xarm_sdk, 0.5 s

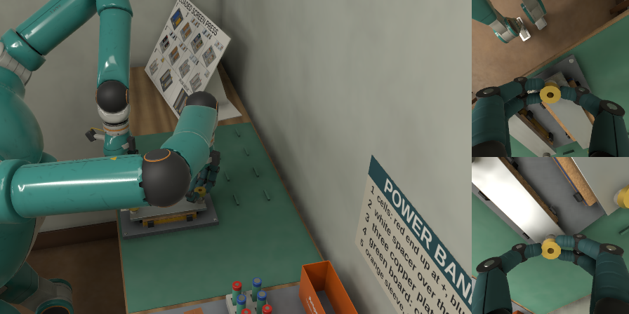R 495 -58 880, -4 -1 -100, 62 78 -3, 18, tips 0 -19 129, 12 15 131, -12 16 130. L 324 57 868, 0 0 -100, 56 83 0, 19, tips 0 20 130, 12 -16 130, -12 -16 131. Base. Camera 331 -1036 1690, 20 79 -58, 97 -24 1
right.set_servo_cartesian([494.7, -58.3, 880.3, -178.1, -1.7, 141.4])
right.set_gripper_position(121)
right.move_thumb(0.0, -19.2, 129.2)
right.move_index(11.5, 15.2, 130.5)
right.move_middle(-11.5, 16.4, 130.2)
left.set_servo_cartesian([323.8, 57.1, 867.6, -179.8, -0.2, 145.9])
left.set_gripper_position(127)
left.move_thumb(0.0, 19.9, 129.5)
left.move_index(11.5, -15.8, 130.2)
left.move_middle(-11.5, -16.4, 130.9)
base.move(0.0, 0.0, 0.0)

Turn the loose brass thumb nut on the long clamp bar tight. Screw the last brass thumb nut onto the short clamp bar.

right.set_servo_cartesian([494.3, -58.2, 872.1, -178.1, -1.7, 141.5])
right.set_gripper_position(20)
right.move_thumb(0.0, -14.1, 127.0)
right.move_index(11.5, 10.7, 128.7)
right.move_middle(-11.5, 10.8, 127.6)
left.set_servo_cartesian([323.8, 57.1, 867.6, -179.9, -0.2, 145.8])
left.set_gripper_position(26)
left.move_thumb(0.0, 16.4, 127.6)
left.move_index(11.5, -14.0, 129.3)
left.move_middle(-11.5, -12.6, 129.1)
base.move(-0.1, 0.0, 0.0)
